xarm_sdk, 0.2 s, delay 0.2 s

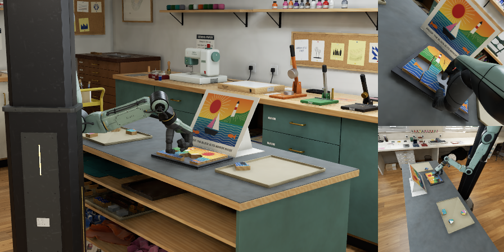R 201 -451 38, 0 0 -100, 77 -64 0, 19, tips 22 30 129, 23 83 131, 8 52 90, -13 49 79. Base. Camera -2019 -658 599, 98 7 -20, 7 -100 0
arm.set_servo_cartesian([200.7, -451.3, 38.0, -179.8, 0.2, 50.4])
arm.set_gripper_position(139)
arm.move_thumb(21.9, 29.7, 128.7)
arm.move_index(22.9, 82.8, 130.9)
arm.move_middle(7.8, 52.4, 89.7)
arm.move_ring(-13.4, 48.5, 79.2)
base.move(0.0, 0.0, 0.0)

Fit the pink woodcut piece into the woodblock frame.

arm.set_servo_cartesian([228.9, -421.6, 65.4, -179.9, 0.3, 57.5])
arm.set_gripper_position(204)
arm.move_thumb(22.0, 23.7, 128.7)
arm.move_index(21.9, 88.8, 129.9)
arm.move_middle(7.8, 52.2, 89.8)
arm.move_ring(-13.4, 48.7, 78.8)
